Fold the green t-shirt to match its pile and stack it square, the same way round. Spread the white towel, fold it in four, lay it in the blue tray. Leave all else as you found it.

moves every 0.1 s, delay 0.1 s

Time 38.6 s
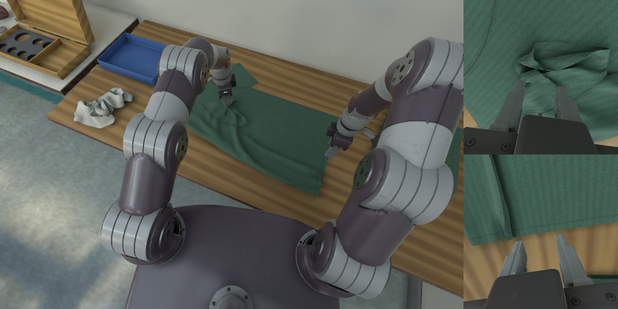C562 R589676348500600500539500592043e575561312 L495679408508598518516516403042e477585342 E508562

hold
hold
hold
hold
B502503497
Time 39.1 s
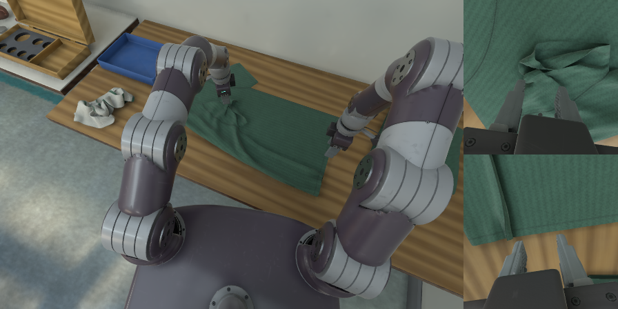C562 R589676348500600500539500592043e575561312 L494678409509598519513518402042e477584341 E508562

B508511489
B517523477
L497501501500500500500 B525533466
B531541458
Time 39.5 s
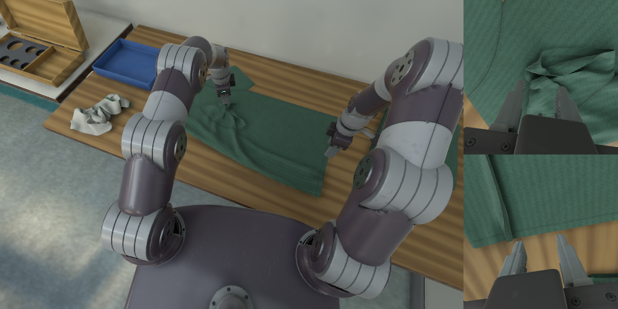C562 R588676349500600500539500592043e573561314 L494678410508598520513519403042e475584343 E508562

B535545453
B537547450
B535544453
B530539459
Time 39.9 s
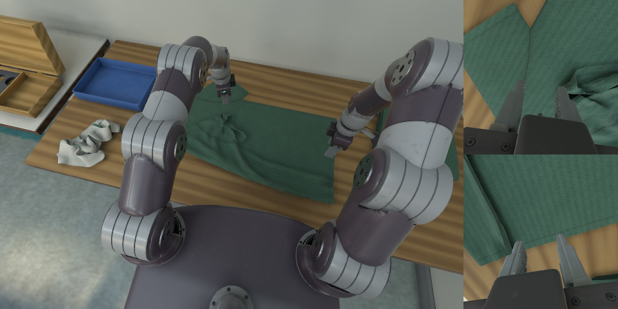C562 R589676348500600500539500592043e577561311 L495679409508598519513518403042e478584338 E508562

B523530469
L501497497 B515520480
B506508491
hold
